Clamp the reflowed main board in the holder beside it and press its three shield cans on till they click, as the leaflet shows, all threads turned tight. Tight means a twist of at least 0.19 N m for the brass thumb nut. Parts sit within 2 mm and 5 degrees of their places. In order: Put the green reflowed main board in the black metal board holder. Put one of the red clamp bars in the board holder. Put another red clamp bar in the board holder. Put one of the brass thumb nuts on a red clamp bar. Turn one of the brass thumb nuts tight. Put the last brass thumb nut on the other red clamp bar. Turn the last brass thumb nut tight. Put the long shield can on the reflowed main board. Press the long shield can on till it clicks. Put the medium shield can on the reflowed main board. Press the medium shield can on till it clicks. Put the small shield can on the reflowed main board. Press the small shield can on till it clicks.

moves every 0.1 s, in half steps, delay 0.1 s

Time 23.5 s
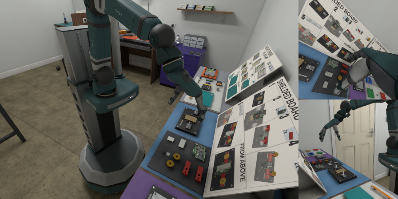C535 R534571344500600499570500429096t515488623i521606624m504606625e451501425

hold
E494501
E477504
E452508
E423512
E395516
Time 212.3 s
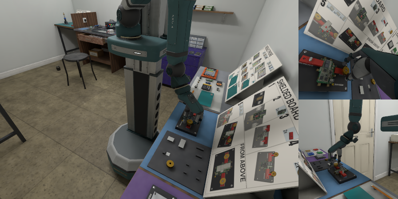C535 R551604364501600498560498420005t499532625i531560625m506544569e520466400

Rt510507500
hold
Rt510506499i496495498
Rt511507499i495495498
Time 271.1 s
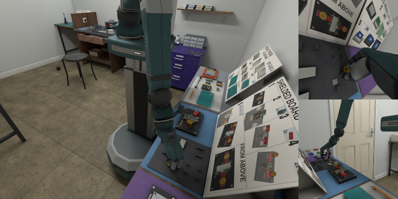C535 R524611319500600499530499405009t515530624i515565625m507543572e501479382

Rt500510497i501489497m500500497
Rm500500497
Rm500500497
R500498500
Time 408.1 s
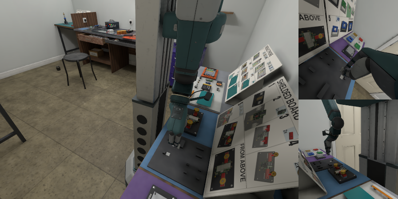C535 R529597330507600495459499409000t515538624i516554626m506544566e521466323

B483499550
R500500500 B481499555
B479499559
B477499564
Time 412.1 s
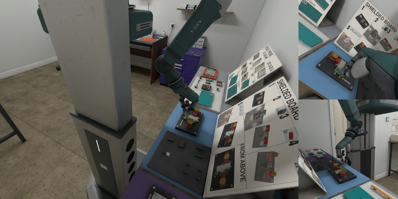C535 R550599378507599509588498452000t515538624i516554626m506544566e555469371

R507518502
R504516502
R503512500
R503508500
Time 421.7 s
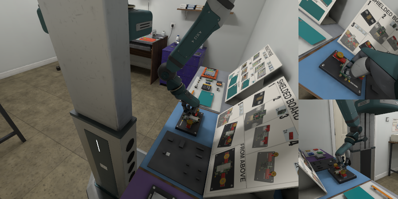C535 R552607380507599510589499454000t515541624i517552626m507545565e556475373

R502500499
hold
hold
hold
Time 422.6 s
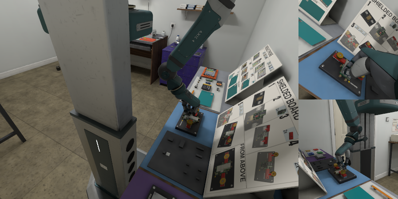C535 R553606380507599510589499454000t515540625i517552626m507544566e556474373

R496482495500502500500m500500505
R494482492500504500500m500499504
R491482492500504500500t501500500i500501500m500500502
R492484493500504500500m500500501
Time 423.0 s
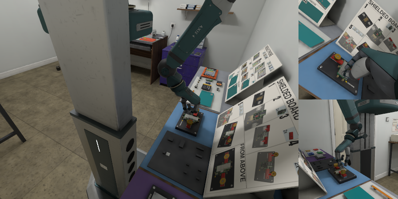C535 R552602379507599510588499452000t515536624i516558626m507544573e555470372

R495486494
R495490494500502500500
R496492495500502500500
R498494497
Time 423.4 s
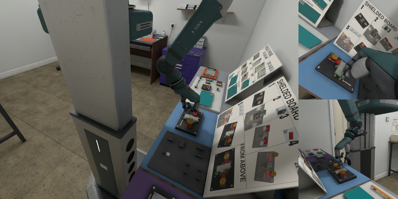C535 R550599377507599510587499450000t515537624i516558625m507544574e554467370

hold
hold
hold
R487500505
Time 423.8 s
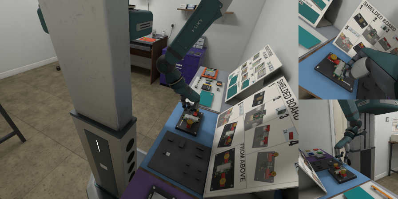C535 R550598377507599510587499450000t515537624i516558625m507544574e554467370

R475498510498498501500
R471498512498496501500
R475498510498496501500
R484498505
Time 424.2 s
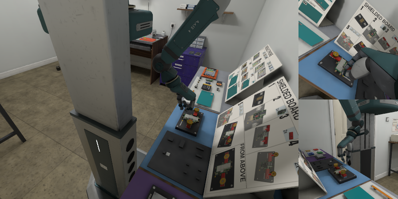C535 R545598379506599509588499452000t515537624i516558625m507544574e555469370

R494500502
hold
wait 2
B501500497
B503500491
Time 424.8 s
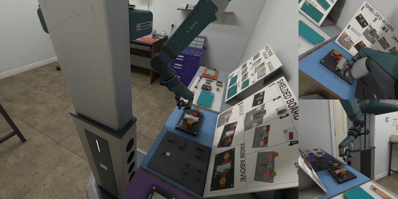C535 R544598380506599509588499452000t515537624i516558625m507544574e555469370

B505500483
B508500475
B510500469
B512500463
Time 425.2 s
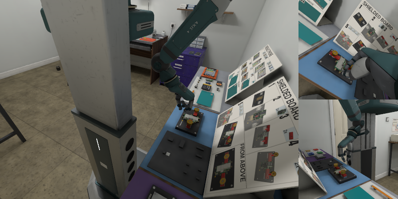C535 R545598378507599508585499447000t515537624i516558625m507544574e555469367

B513499456
R499500499 B515499450
B517499445
R500500500500500500500 B519499441
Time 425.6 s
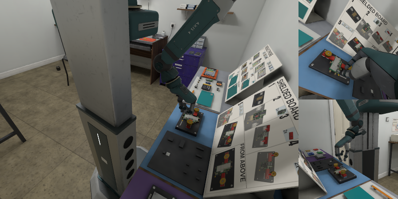C535 R546598373507599507578499438000t515537624i516558625m507544574e555469362

B521499435
B522499430
B524498426
B525498423
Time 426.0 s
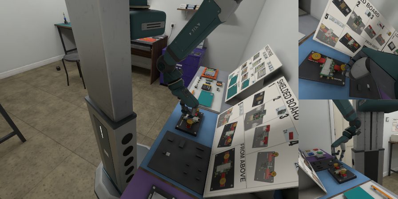C535 R546598365509599506563499422000t515537624i516558625m507544574e552469351

B525498421
B526498418
R499500497 B527498416
B527498415
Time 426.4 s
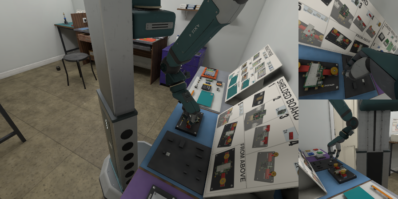C535 R545598357510599504546499411000t515537624i516558625m507544574e549469343

B527498414
B527497413
B527497413
B527497416
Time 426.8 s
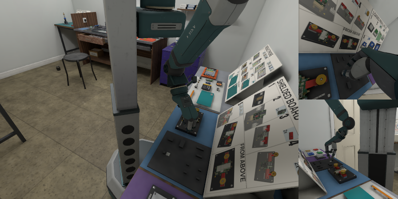C535 R541598347510599501518499402000t515537624i516558625m507544574e539469331

B526498419
B525498421
B525498421
B524498424
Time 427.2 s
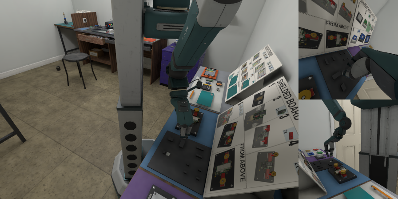C535 R537598340510599498497499400000t515537624i516558625m507544574e533469326

B523498429
B521498433
B519498438
B518498443
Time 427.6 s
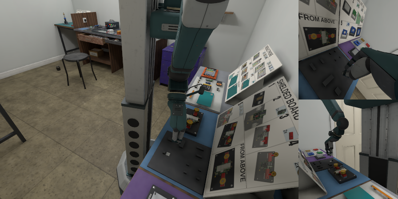C535 R531598335510599496475499403000t515537624i516558625m507544574e524469322

B517498448
B514499455
B512499461
B510499466
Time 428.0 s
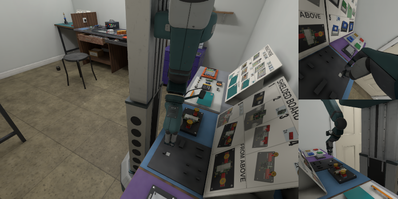C535 R525598331509599495459499409000t515537624i516558625m507544574e516469320

R501500502 B509499472
B506499479
B504499486
hold
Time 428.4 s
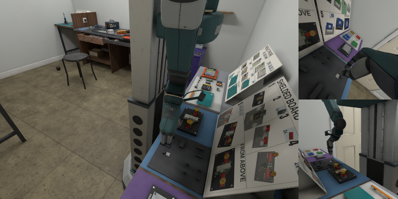C535 R523598330508599494453499412000t515537624i516558625m507544574e513469319

hold
hold
R500504500 B500500500
R500510500
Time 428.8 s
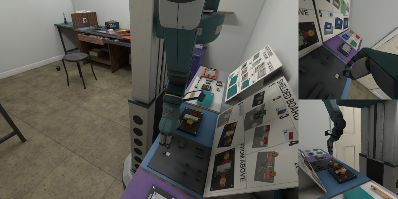C535 R522598330509599494452499412000t515537624i516558625m507544574e513470319

R500516500
R501522502
R500524503
R500524503
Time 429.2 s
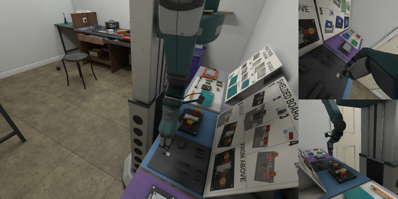C535 R523602330509599494452499412000t515537624i516558625m507544574e513474319

R500524503
R500524500
R501520502
R501514502
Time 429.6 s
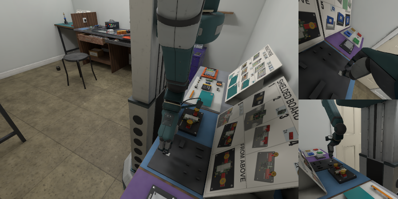C535 R523607331508599494452499412000t515537624i516558625m507544574e513479319

R500510500
R500508500
hold
hold
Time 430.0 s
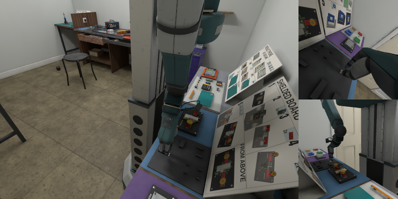C535 R523609331509599494452499412000t515537624i516558625m507544574e513481319

hold
R500502500
R502504499
R503506500
R503506500
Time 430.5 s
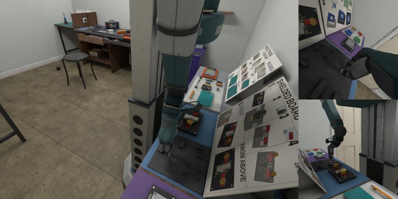C535 R523610331509599494452499412000t515537624i516558625m507544574e513482319

R501506502500498500500
R501506502
R500504500500500500500
hold
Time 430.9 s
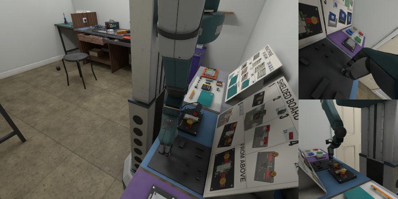C535 R523611331508599494453499412000t515537624i516558625m507544574e513483319

R500502500
R500504500
R500504500
R500504500
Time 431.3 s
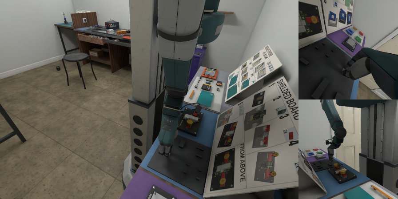C535 R523611331509599494453499412000t515537624i516558625m507544574e513484319

R500504500
R500500500
Rt499499500i500499500
hold
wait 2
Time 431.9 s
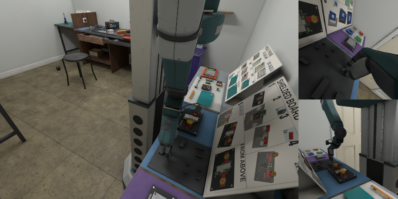C535 R523612331509599494453499412000t515536624i516557625m507544574e513484319

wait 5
R500502500
hold
hold
hold
Rt501500500
Ri500501500
hold
hold
Rt500504500i500496500
hold
Rt500505500i501495500
Rt500505500i501495500
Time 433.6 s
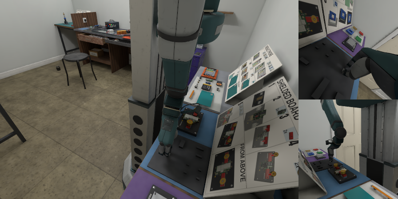C535 R523612331509599494453499412000t515538624i516556626m507544574e513484319

Rt500503499i501496499
Rt500507497i501491497m500500497
Rt500508497
Rm500500497
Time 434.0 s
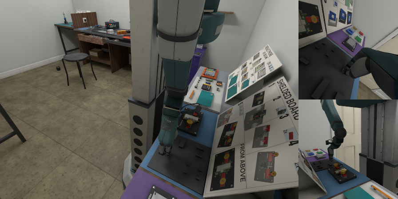C535 R523612331509599494453499412000t515541624i517552625m507544573e513484319

Rm500500497
Rm500500497
Rm500500497
Rm500500497
R500500500m500500497
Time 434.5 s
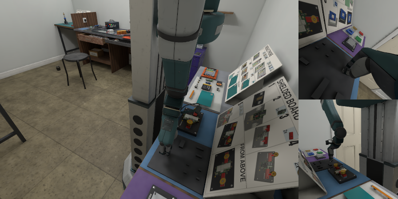C535 R523612331509599494453499412000t515541624i517552626m507544569e513484319

R500498500m500500497
R500498500
R500496500
R500492500
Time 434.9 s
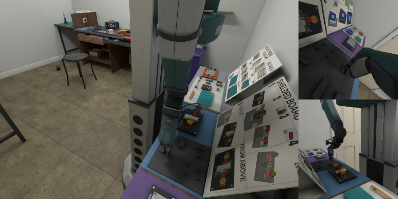C535 R523611331509599494453499412000t515541624i517552626m507544565e513483319

R500488500
R502488499
R502490499
R500494500
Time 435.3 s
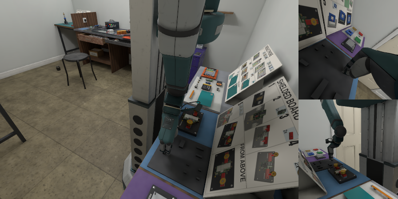C535 R523609331509599494453499412000t515541624i517552626m507544565e513481319

hold
hold
R500498500
R502492499
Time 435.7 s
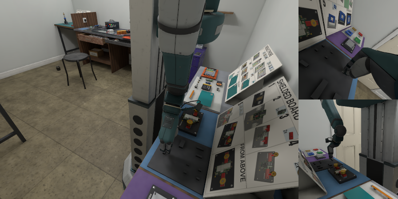C535 R523608331509599494453499412000t515541624i517552626m507544565e513481319

R499482496
R497476487
R496472475
R494470469499500498500
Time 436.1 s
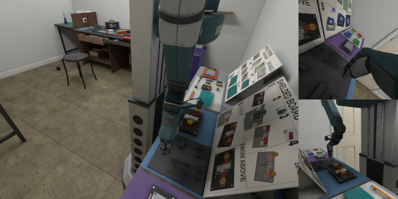C535 R523604328509599494453499412000t515541624i517552626m507544565e514474319

R494472469
R495476474
R496480478
R499486486
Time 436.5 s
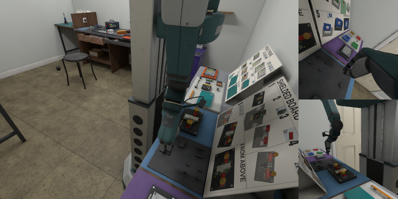C535 R522599323510599494453499412000t515541624i517552626m507544565e515468319

R500492490
hold
hold
hold
B499500502
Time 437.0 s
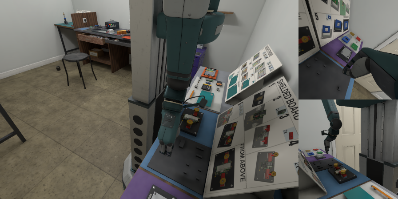C535 R521597321510599493453499412000t515541624i517552626m507544565e515464319

B498500506
B496500513
B493500520
B490500527
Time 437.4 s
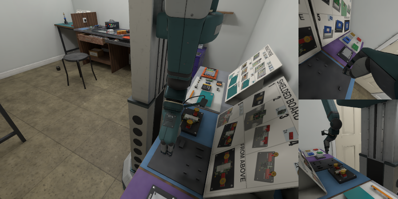C535 R523598321510599494456499410000t515541624i517552626m507544565e517465320

B488500534
B486499541
R502500499 B484499546
B482499551
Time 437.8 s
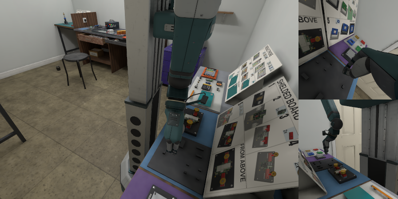C535 R528598324511599495467499406000t515541624i517552626m507544565e522465321

B480499556
R500498500500500500500 B478499562
B476499567
B474498571
